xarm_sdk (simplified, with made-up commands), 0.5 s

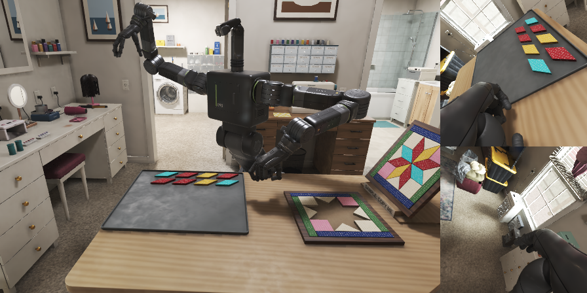R 341 -393 475, 0 0 -100, 100 0 0, 96, tips 15 -12 123, 21 106 124, 4 106 125, -13 107 122, -28 104 102. L 308 391 57, 1 1 -100, -77 64 0, 26, tips 16 -19 106, 16 -75 108, 6 -43 74, -10 -41 66, -22 -39 60. Base. Camera 1059 851 514, -69 -63 -35, -67 74 1
right.set_servo_cartesian([341.4, -392.9, 474.7, -180.0, 0.0, 90.0])
right.set_gripper_position(850)
right.move_thumb(14.9, -12.0, 123.1)
right.move_index(21.1, 105.6, 124.2)
right.move_middle(3.9, 106.3, 125.3)
right.move_ring(-12.5, 106.7, 121.6)
right.move_little(-28.2, 104.4, 102.2)
left.set_servo_cartesian([307.6, 391.3, 57.5, -179.8, 1.0, -129.7])
left.set_gripper_position(228)
left.move_thumb(16.2, -18.5, 106.4)
left.move_index(16.4, -75.3, 107.6)
left.move_middle(6.0, -43.2, 74.1)
left.move_ring(-9.7, -40.6, 65.7)
left.move_little(-21.6, -38.8, 59.8)
base.move(0.0, 0.0, 0.0)

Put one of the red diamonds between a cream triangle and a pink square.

right.set_servo_cartesian([341.6, -393.1, 474.7, -180.0, 0.0, 90.0])
left.set_servo_cartesian([305.7, 314.6, 57.9, -180.0, 0.5, -151.6])
left.move_thumb(16.2, -18.7, 106.4)
left.move_index(15.7, -75.1, 107.9)
left.move_middle(6.0, -43.3, 73.7)
left.move_little(-21.4, -38.8, 59.9)
base.move(-0.1, 0.1, 0.0)
